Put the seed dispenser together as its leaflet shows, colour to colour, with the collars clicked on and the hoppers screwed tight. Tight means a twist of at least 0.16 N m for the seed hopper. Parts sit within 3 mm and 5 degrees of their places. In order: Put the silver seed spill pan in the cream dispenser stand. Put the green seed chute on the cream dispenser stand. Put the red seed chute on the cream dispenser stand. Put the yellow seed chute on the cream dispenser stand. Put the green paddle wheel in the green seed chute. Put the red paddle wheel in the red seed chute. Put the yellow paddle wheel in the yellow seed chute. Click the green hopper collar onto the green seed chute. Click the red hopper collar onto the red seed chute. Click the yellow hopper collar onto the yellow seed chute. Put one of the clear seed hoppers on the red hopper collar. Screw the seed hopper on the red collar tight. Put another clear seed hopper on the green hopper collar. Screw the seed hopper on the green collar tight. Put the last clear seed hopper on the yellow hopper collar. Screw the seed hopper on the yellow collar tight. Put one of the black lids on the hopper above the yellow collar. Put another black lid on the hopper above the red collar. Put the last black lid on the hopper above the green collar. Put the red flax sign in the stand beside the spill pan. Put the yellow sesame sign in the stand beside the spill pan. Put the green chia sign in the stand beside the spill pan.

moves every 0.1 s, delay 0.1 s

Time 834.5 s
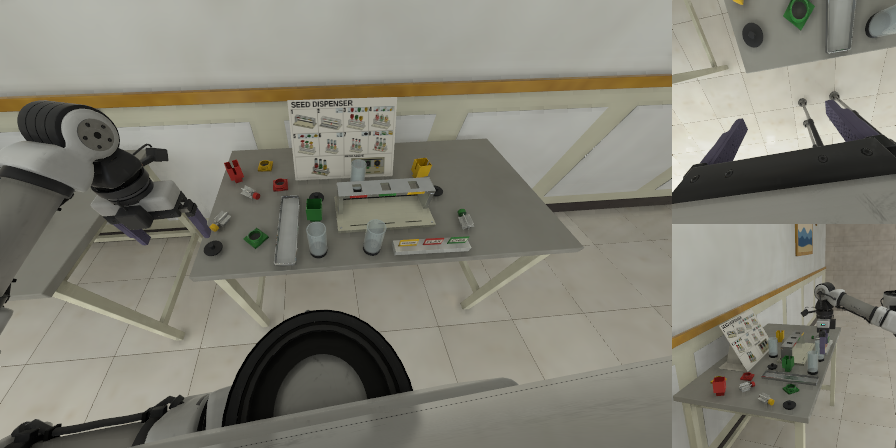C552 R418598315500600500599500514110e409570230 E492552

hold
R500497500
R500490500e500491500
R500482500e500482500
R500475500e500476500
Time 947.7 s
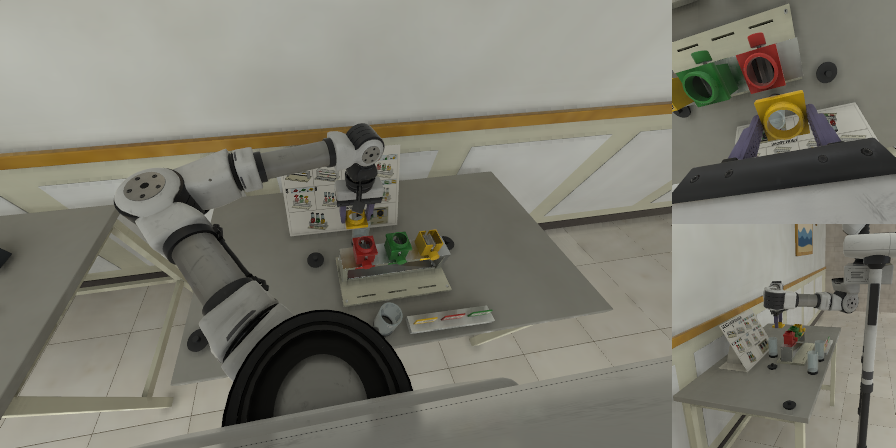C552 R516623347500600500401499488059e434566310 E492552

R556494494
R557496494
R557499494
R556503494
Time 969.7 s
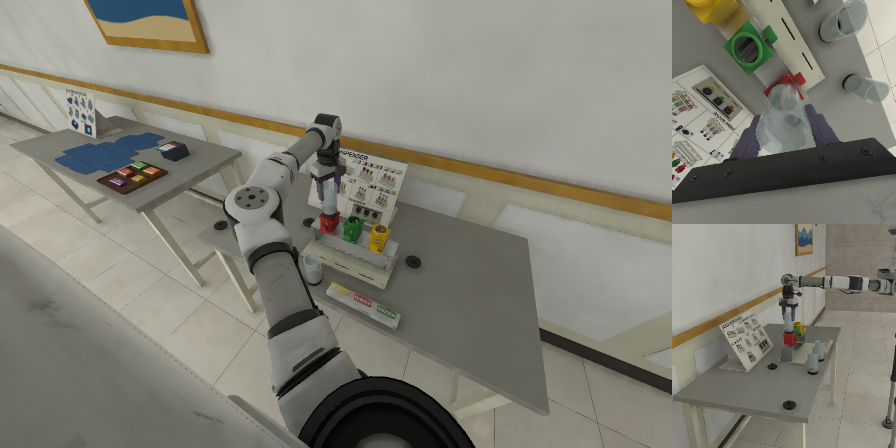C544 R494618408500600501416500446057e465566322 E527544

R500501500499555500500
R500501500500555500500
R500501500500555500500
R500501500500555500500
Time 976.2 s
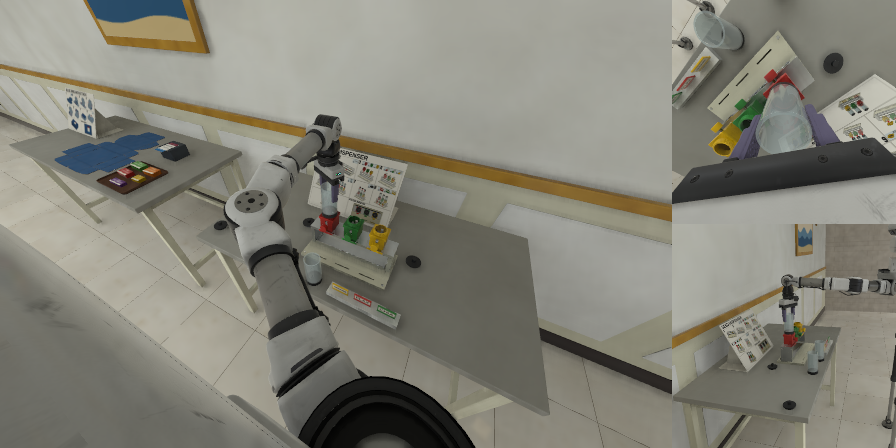C544 R494619408500600500453500588057e464568322 E527544

R500500500500558500500
R500500500500558500500
R500500500500559500500
R500500500500559500500
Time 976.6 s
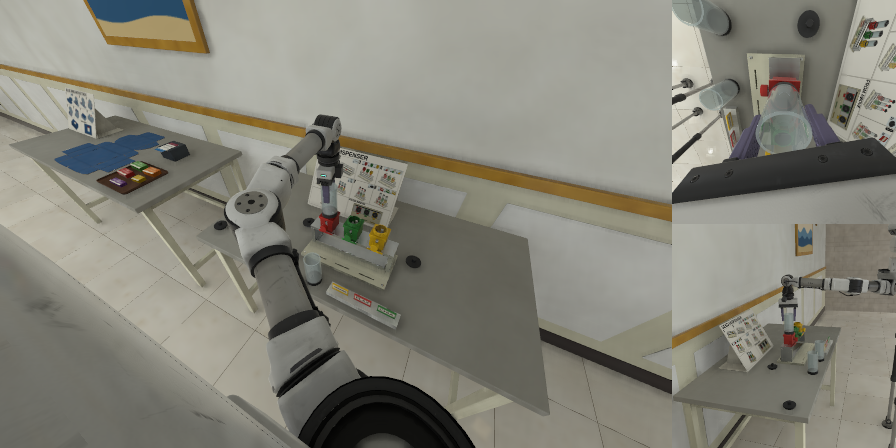C544 R494619408500600500534500594057e464569322 E527544

R500500500500558500500
R500500500500558500500
R500500500500557500500
R500500500500551500500
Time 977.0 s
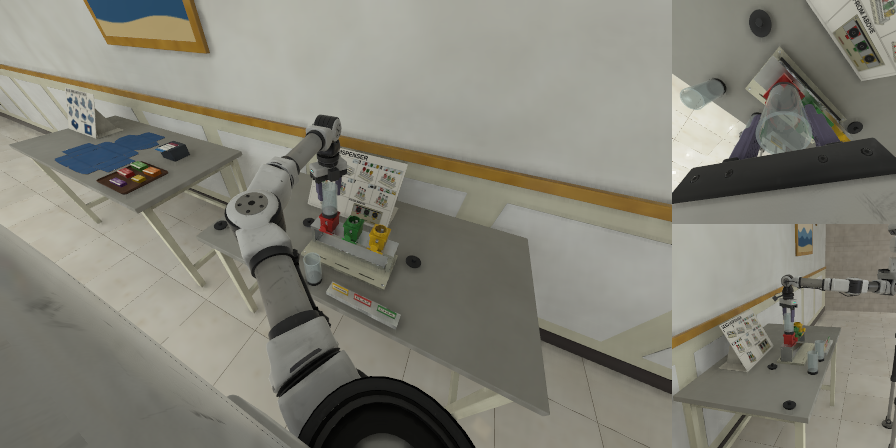C544 R494619408500600500592500539057e464569322 E527544

R500500500500541500500
R500500500500524500500
hold
hold
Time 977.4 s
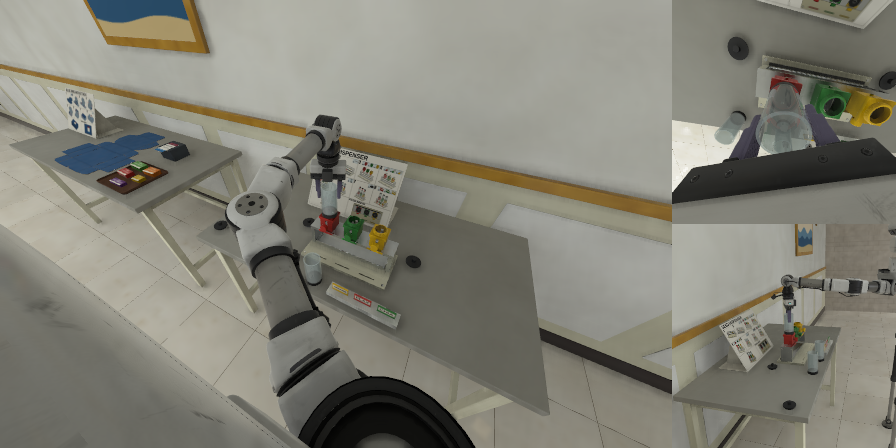C544 R494619408500600500600500492057e464570322 E527544

hold
R500499500500500500510
R500499500500500500509
hold
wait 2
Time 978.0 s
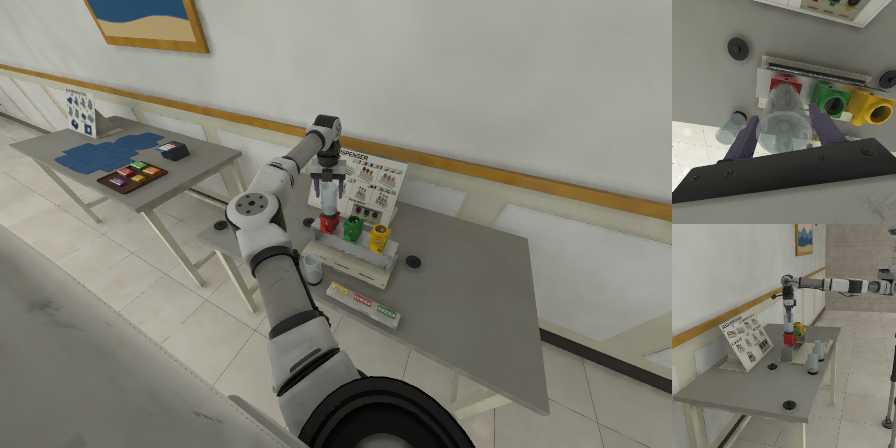C544 R494619408500600500600500492066e465570322 E527544

hold
R500500500500488500500
R500500500500467500500
R500500500500451500500
R500500500500445500500
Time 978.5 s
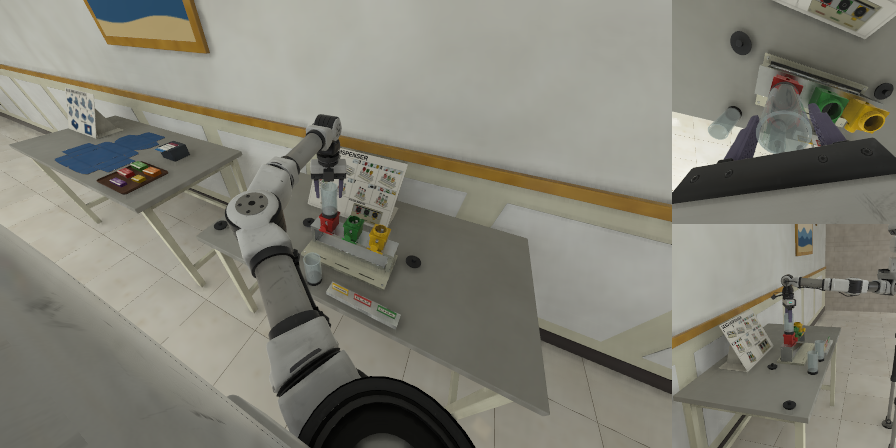C544 R494619408500600500599500512066e465569322 E527544

R500500500500444500500
R500500500500444500500
R500500500500444500500
R500500500500444500500
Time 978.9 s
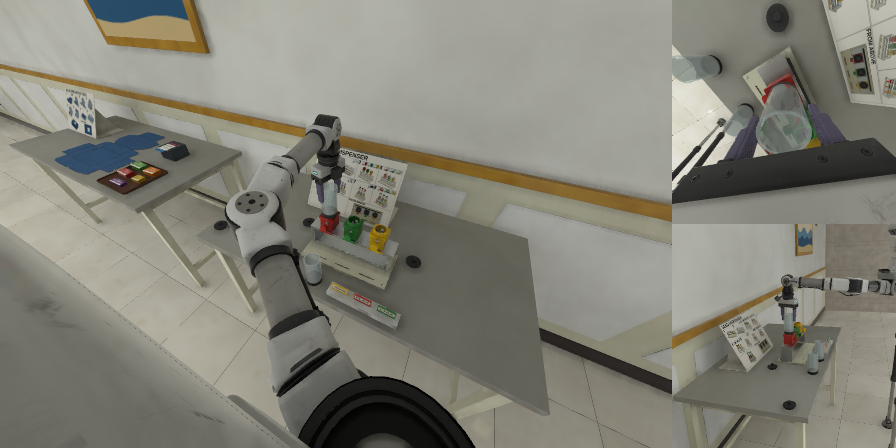C544 R494619408500600500562500579066e465569322 E527544

R500500500500444500500e499502499
R500500500500444500500
R500500500500444500500
R500500500500444500500
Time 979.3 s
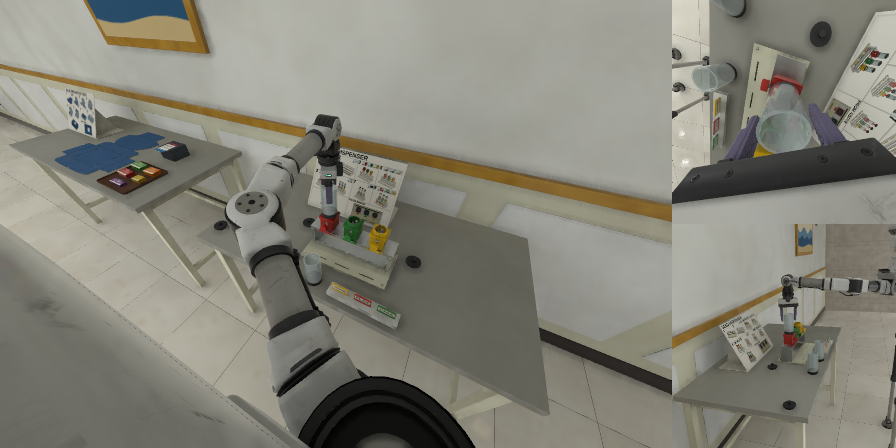C544 R494619408500600500487500599066e465569322 E527544

R500500500500445500500
R500500500500445500500
R500500500500444500500
R500500500500444500500
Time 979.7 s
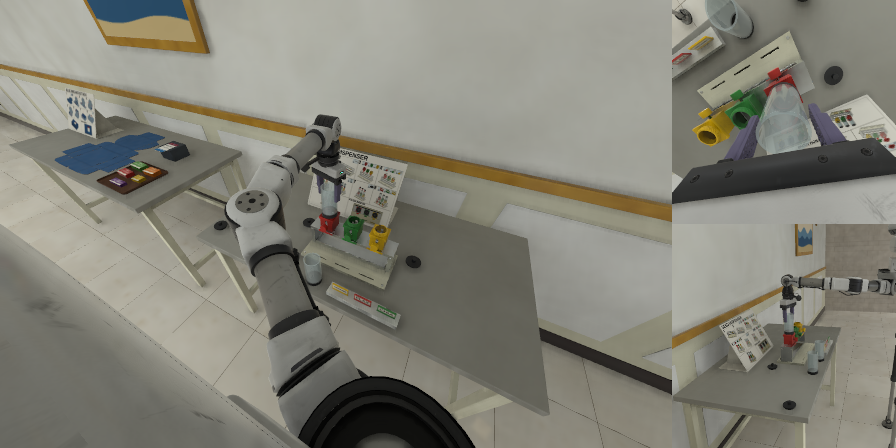C544 R494619408500600500421500561066e465568322 E527544

R500500500500444500500
R500500500500444501500
R500500500500448501500
R500500500500456500500
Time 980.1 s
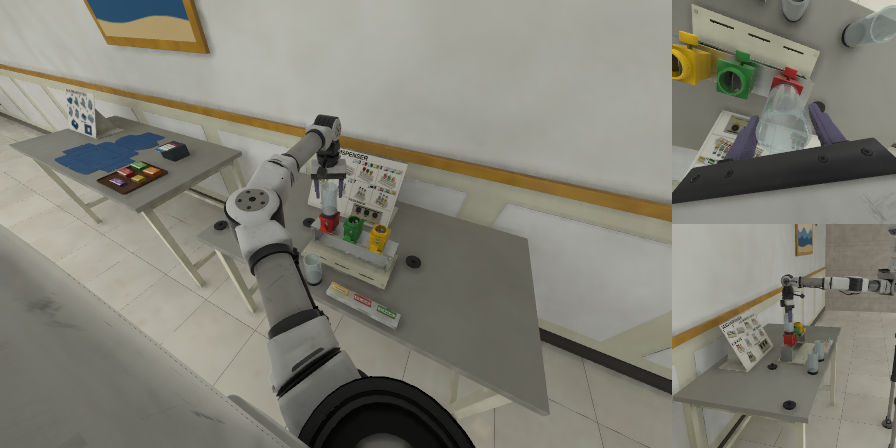C544 R494619408500600500401500486066e465567322 E527544

R500500500500469500482
R500500500500485500500
hold
hold
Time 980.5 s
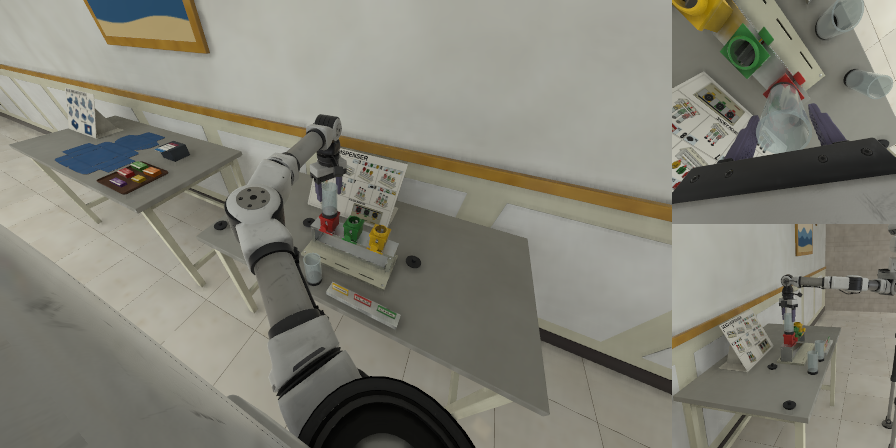C544 R494619408500600500418500443066e465566322 E527544

hold
hold
R500500500500511500500
R500500500500530500500
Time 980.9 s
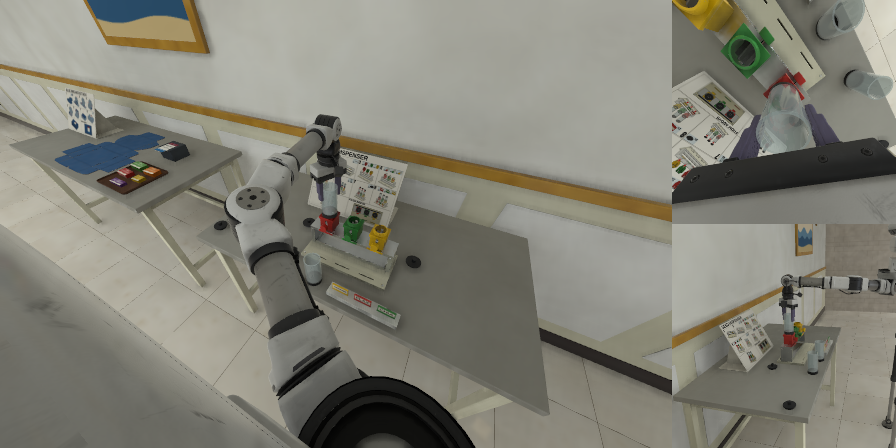C544 R494619408500600500418500443057e465566322 E527544

R500500500500545500500
R500500500500551500500
R500500500500551500500
R500500500500551500500
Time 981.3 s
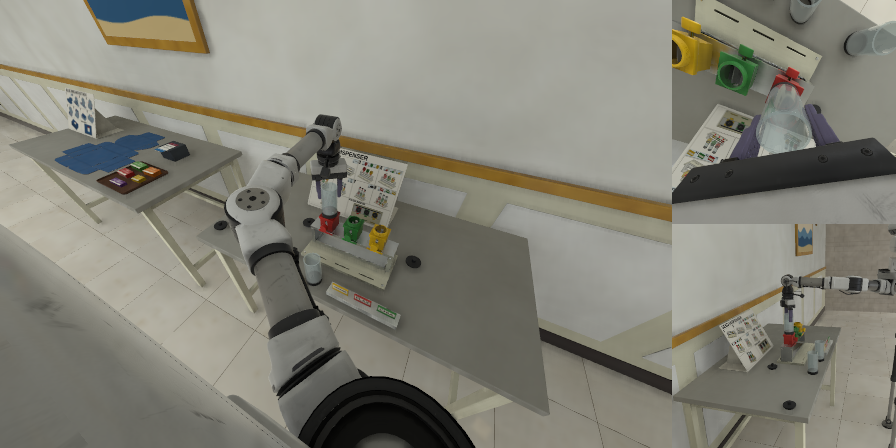C544 R494619408500600500400500494057e465567322 E527544

R500500500500551500500
R500500500500552500500
R500500500500552500500
R500500500500551500500
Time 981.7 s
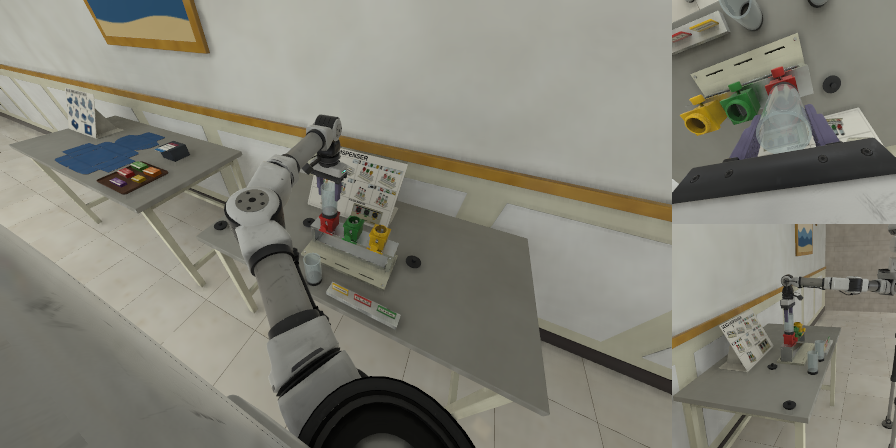C544 R494619408500600500422500562057e465568322 E527544

R500500500500551500500
R500500500500551500500
R500500500500552500500
R500500500500552500500
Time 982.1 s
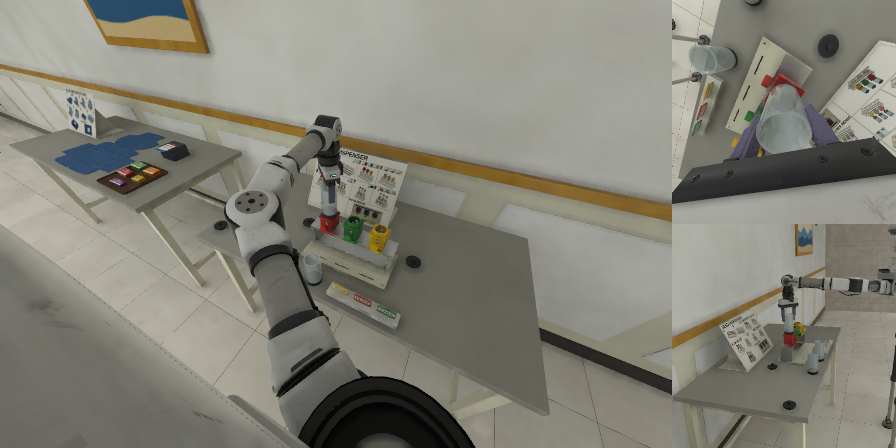C544 R494619408500600500483500598057e464568322 E527544

R500500500500551500500
R500500500500551500500
R500500500500552500500
R500500500500552500500
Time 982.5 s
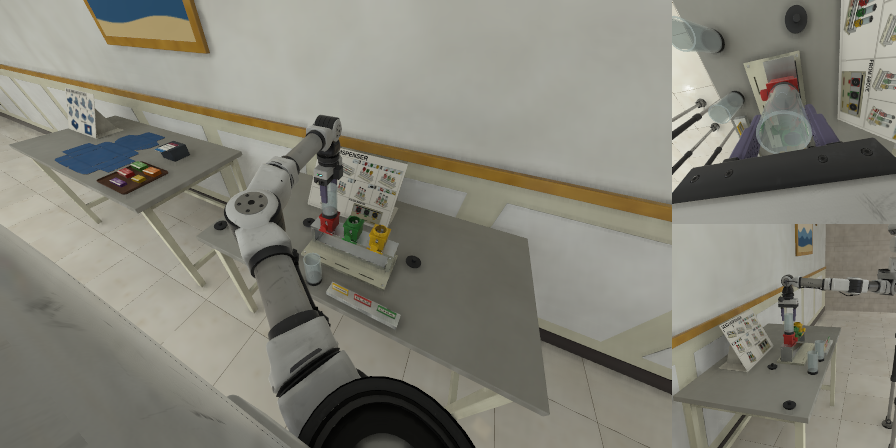C544 R494619408500600500553500585057e464569322 E527544

R500500500500545500500
R500500500500533500500
R500500500500525500500
R500500500500522500500
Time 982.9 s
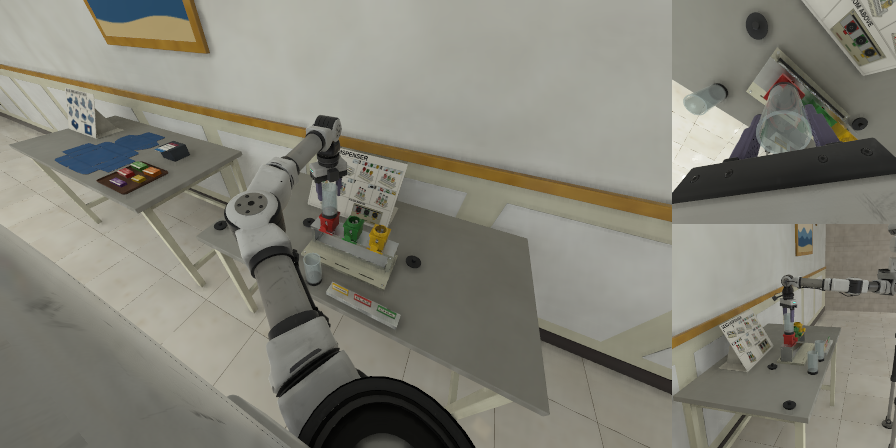C544 R494619408500600501592500538057e464570322 E527544

R500500500500517500500
R500500500500509500500
hold
hold
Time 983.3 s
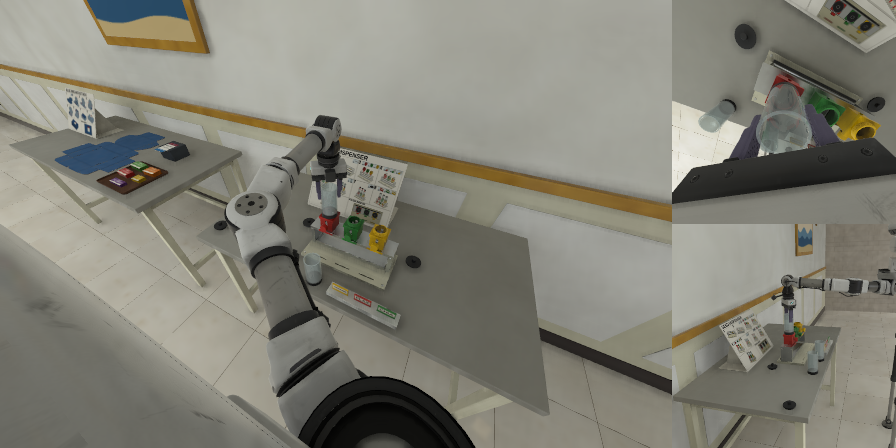C544 R494619408500600500599500517057e464570322 E527544

R500500500500501500515
hold
hold
hold
hold
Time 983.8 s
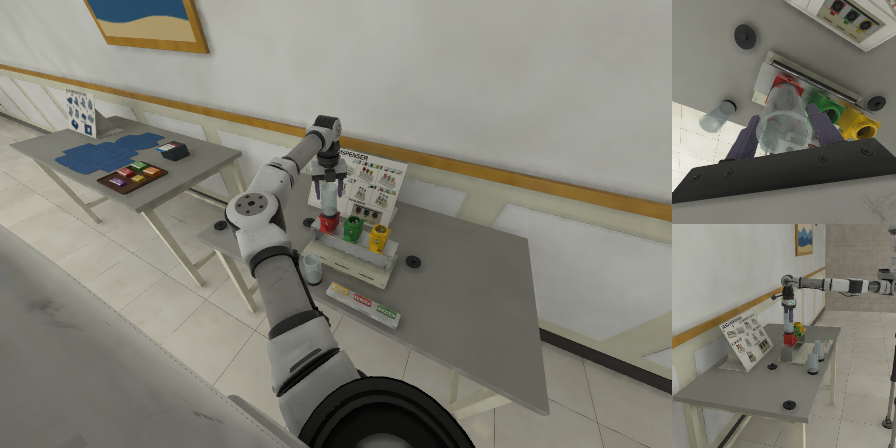C544 R494619408500600500599500516071e464570322 E527544

hold
R500499500
R500491500
R500481500
R501468500
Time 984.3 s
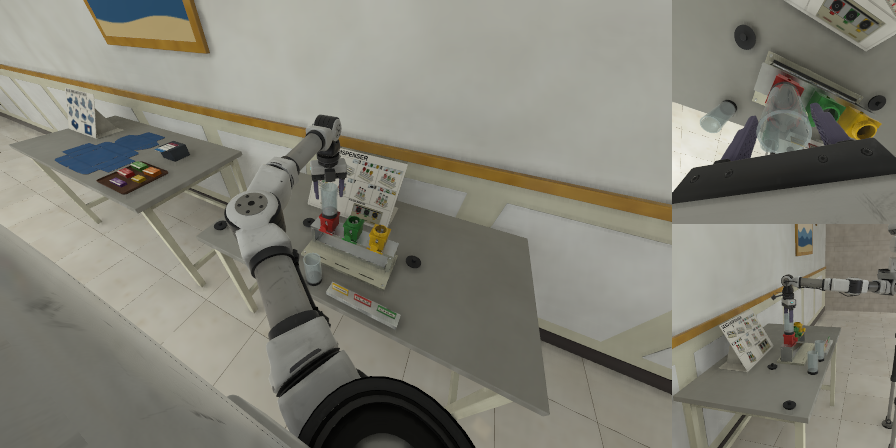C544 R494618408500600500599500516072e464569322 E527544

R500458500500499500506
R497451499500493500500
R491451496500486500500
R476468490500476500500
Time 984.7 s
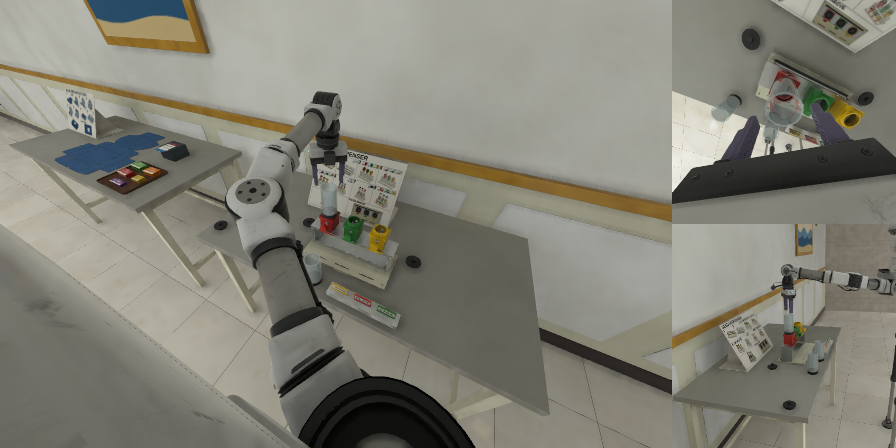C544 R494602408500600501598500519072e467561322 E527544

R461490484500469500500
R454510480499466500500
R455521480499465500500
R458528481499465500500
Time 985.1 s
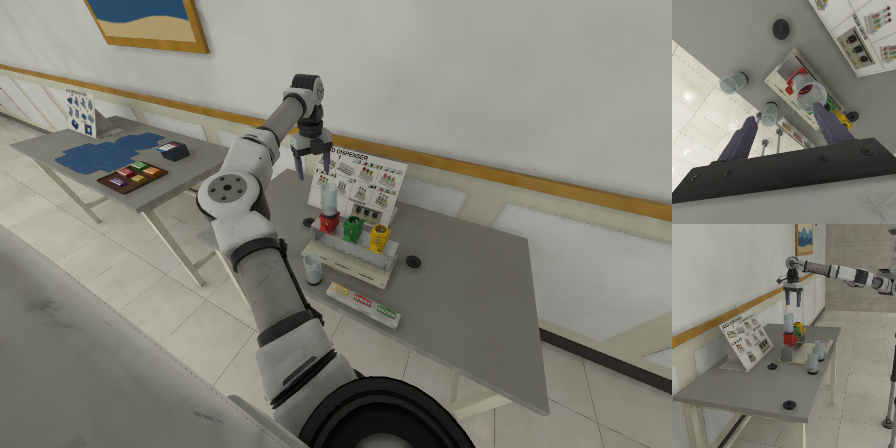C544 R481596402500600501583500556078e459557316 E527544

R459531483500465500500e468517478
R461533484500465500500
R463536484500465500500
R465538485500465500500
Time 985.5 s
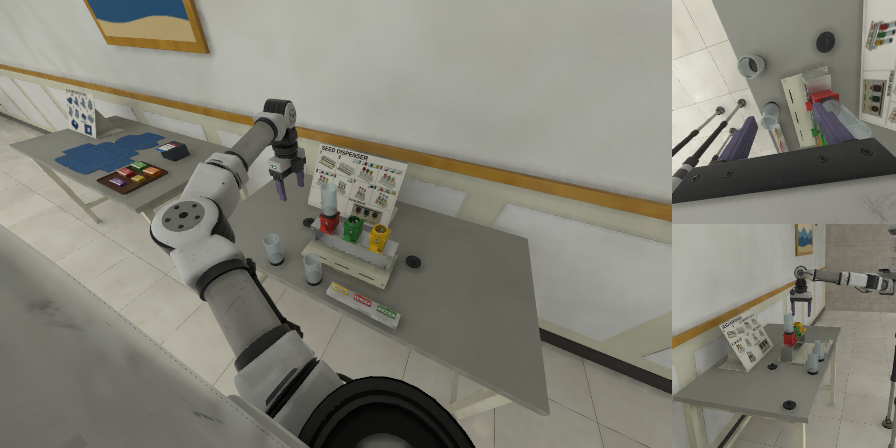C544 R464608395500600500546500589078e445563307 E527544

R466539486500466500500
R469542487499466500500
R472544489499465500500
R476547491500465501500
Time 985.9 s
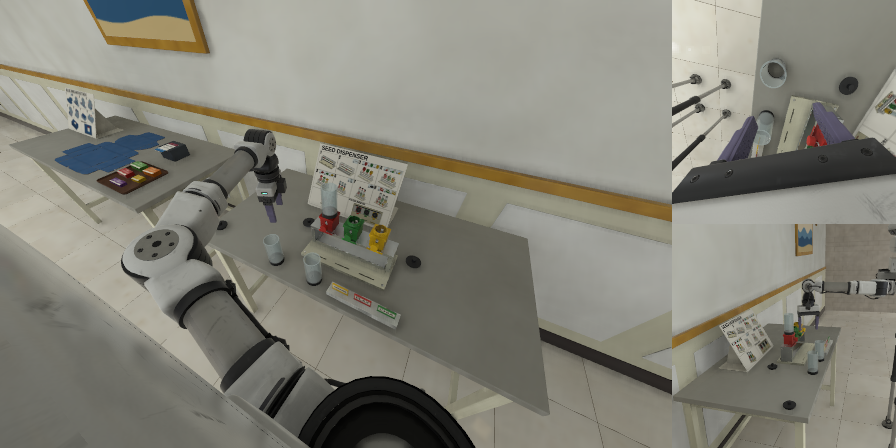C544 R450624389500600500498500600078e437571299 E527544

R481547493500466501500
R488539495500473500500
R494528498500481500500
R498515499501490500500
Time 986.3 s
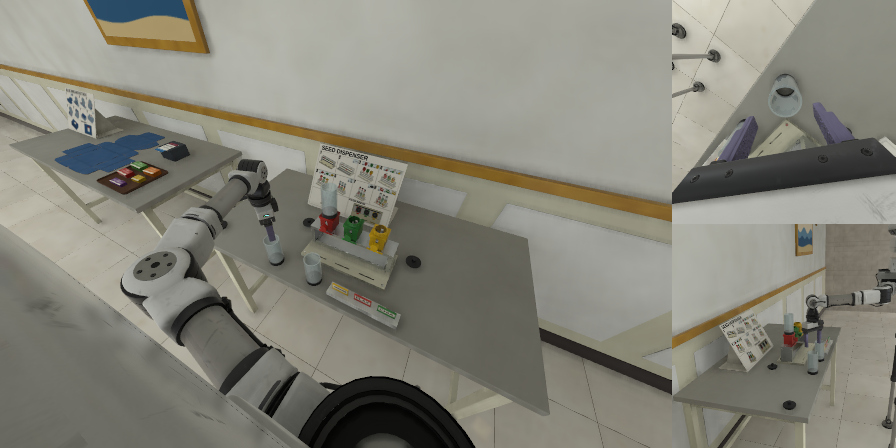C544 R442642386500600499454501589078e434579296 E527544

hold
R500500500500500500500
hold
hold
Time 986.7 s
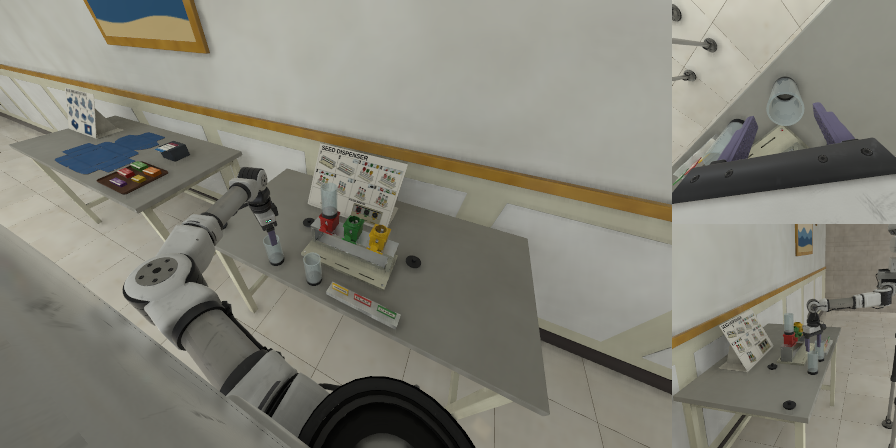C544 R441646386500600500446500584078e434581296 E527544

R500513501
R501527502
R501536502
R501534501
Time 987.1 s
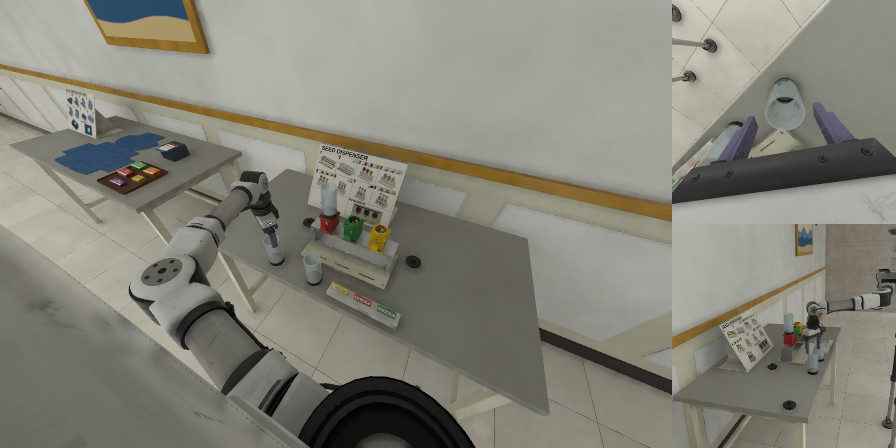C544 R441651386500600499446501584078e434584297 E527544

R500524500
R500512500
hold
hold
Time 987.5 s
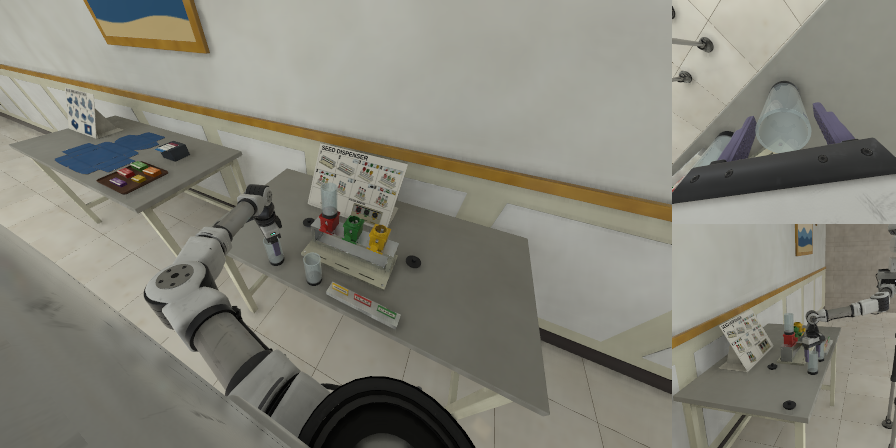C544 R441661386500600499446501584078e435589297 E527544

R500500500501500500470
hold
hold
hold
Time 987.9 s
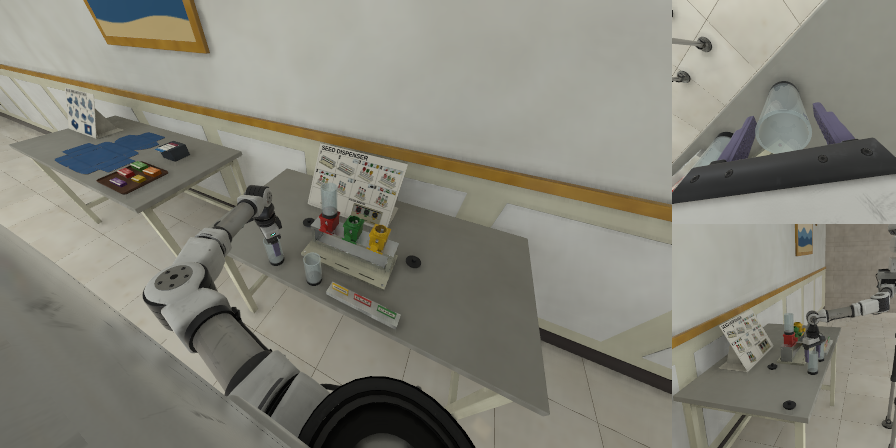C544 R441662386500600500446500584075e435589297 E527544

hold
hold
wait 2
R501490500499494500500
R503479500499488500500
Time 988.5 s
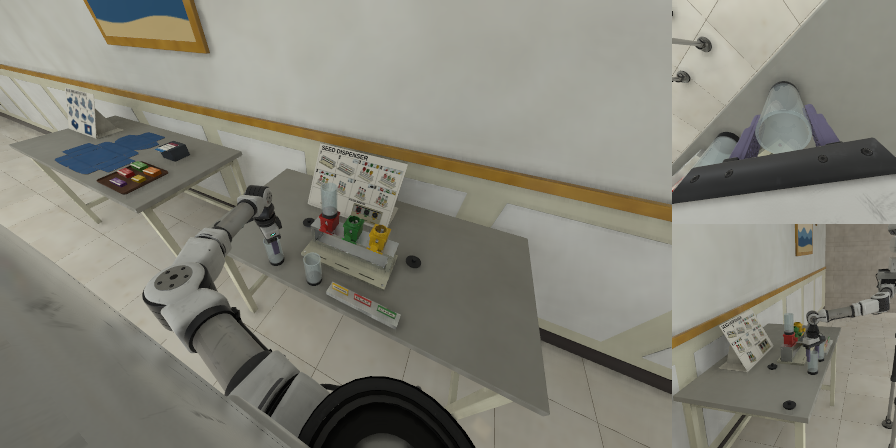C544 R441662386500600500446500584057e435589297 E527544

R510467500500479500500
R517462500500471500500
R524461500500467500500
R528463499500466500500e501485502
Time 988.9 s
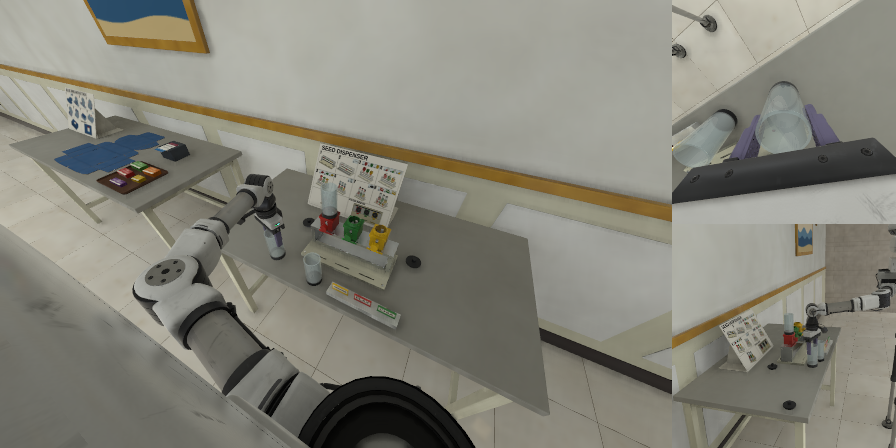C544 R445650386500600500425500566057e435583297 E527544

R531465497500466500500e501486501
R533467497500466500500e503483503
R535469497500466500500e505483506
R536471497500465500500e506483506
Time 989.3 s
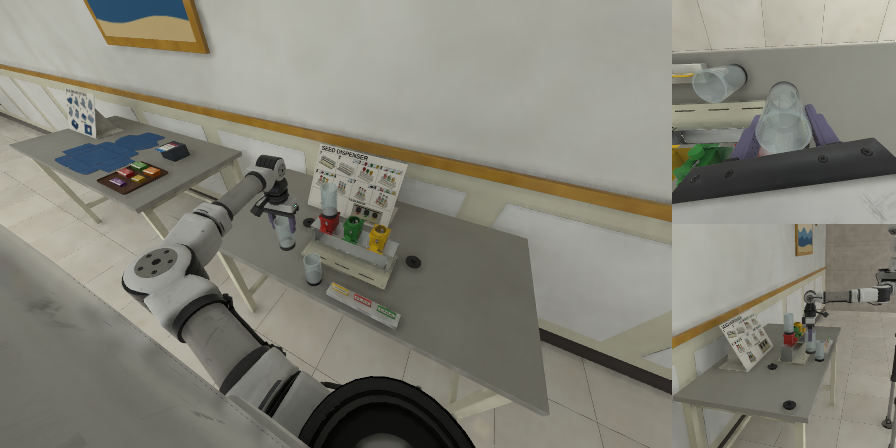C544 R458636385500600500403500524057e435576297 E527544

R536472498500465500500
R537473499500466500500
R538473501500466499500
R539475502500466499500
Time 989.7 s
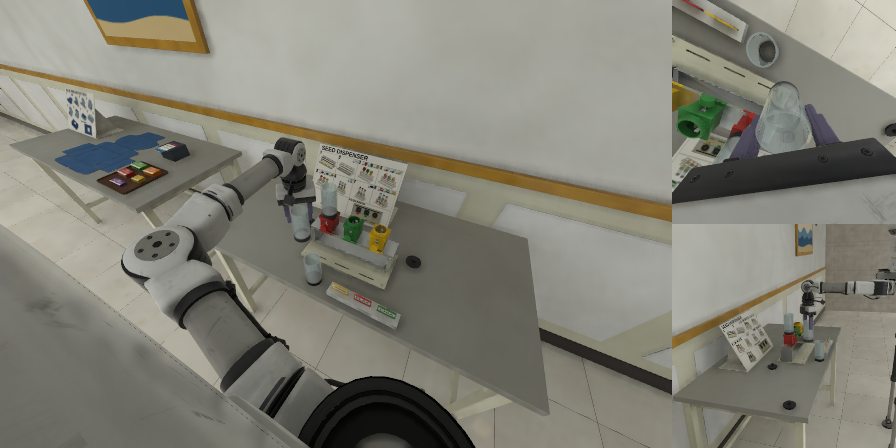C544 R473624385500600500403500476057e438569300 E527544

R539476504500466500500
R540477506500466500500
R540478508500466500500
R540480510500466500500
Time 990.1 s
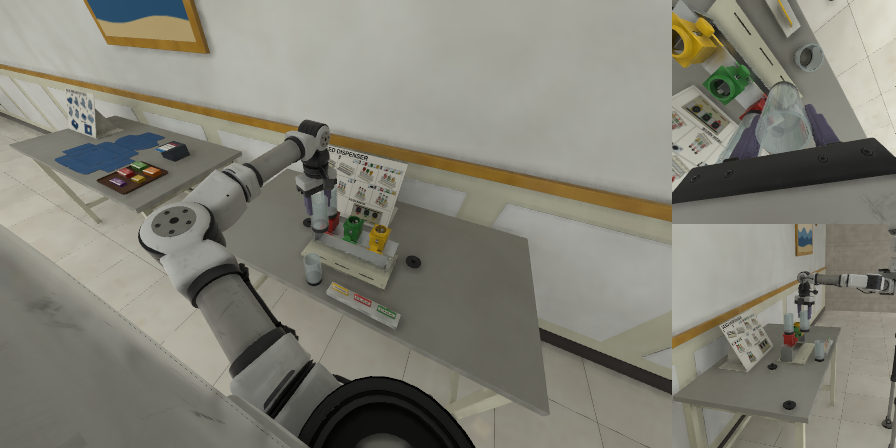C544 R489614386500600500426500433057e445562306 E527544

R541482512500466500500
R541486515500466500500
R541493517500466500500
R537501518500467500500
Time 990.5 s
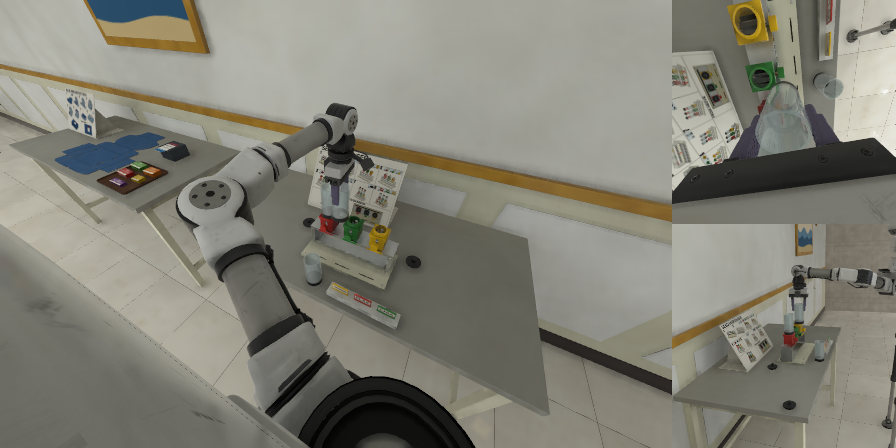C544 R505607391500600500465500406057e457557315 E527544

R525510513501475500500
R511516506501484500500
R502512501500492500500
R500505500
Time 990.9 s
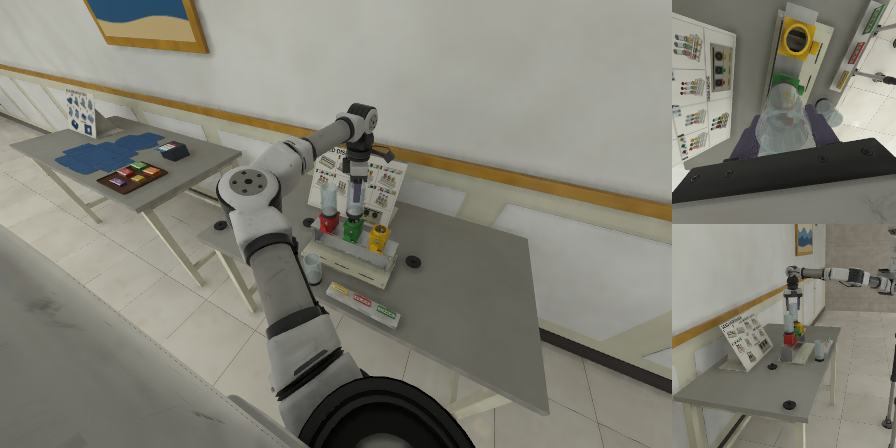C544 R516610396500600501501501400057e466557320 E527544

hold
hold
hold
R499502500
R499504500
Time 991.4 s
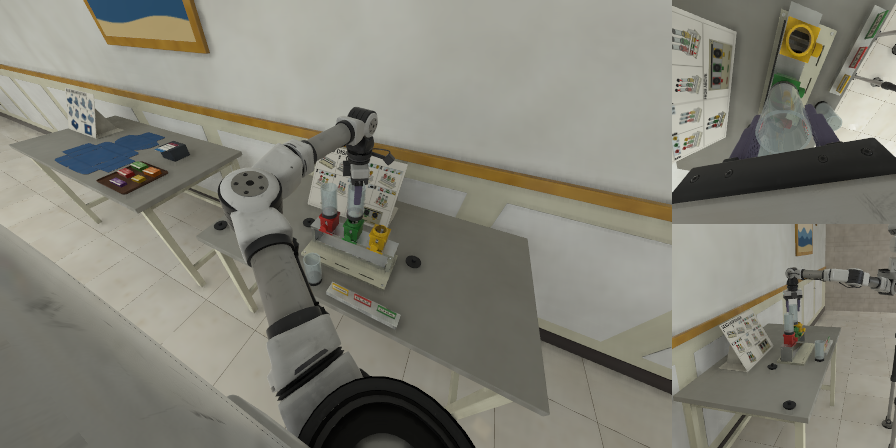C544 R516611396500600500503500400057e466558321 E527544

R500505500500501500500
R500505500
R500505500
R500505500
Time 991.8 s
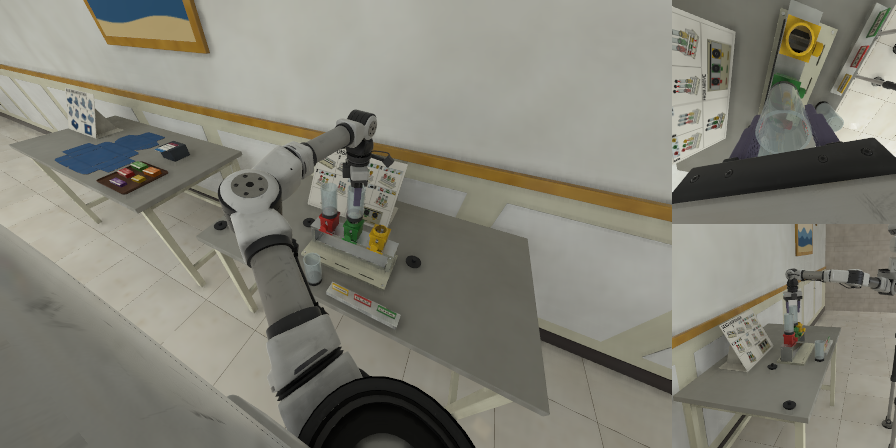C544 R516613396500600500503500400057e466559321 E527544

R500505500
R500505500
R500505500
R500505500
